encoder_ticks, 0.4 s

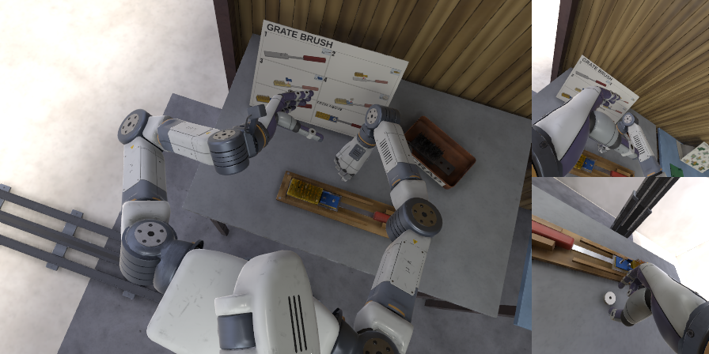R joints 66 7 -86 38 100 -98 -136, 538 -87 48, 0 0 -100, -97 23 0, 27, tips 15 18 124, 16 75 126, 7 44 74, -10 40 66, -22 39 60. L joints 53 37 -38 144 34 -94 139, 477 62 451, 44 -83 -35, -80 -54 27, 96, tips 15 12 123, 21 -106 124, 4 -106 125, -13 -107 122, -28 -104 102. Torso joints 838. Base. Camera 104 0 1300, 23 10 -97, 44 -90 1
2794,2127,1070,2485,3186,930,503,27,15,18,124,16,75,126,7,44,74,-10,40,66,-22,39,60,2653,2464,1613,3684,2438,975,3625,96,15,12,123,21,-106,124,4,-106,125,-13,-107,122,-28,-104,102,838,0,0,2048

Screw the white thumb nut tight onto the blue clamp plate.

2769,2099,1067,2418,3168,948,458,26,15,17,124,16,75,125,7,44,75,-10,40,66,-21,40,60,2653,2464,1613,3685,2438,975,3625,96,15,12,123,21,-106,124,4,-106,125,-13,-107,122,-28,-104,102,838,0,0,2048
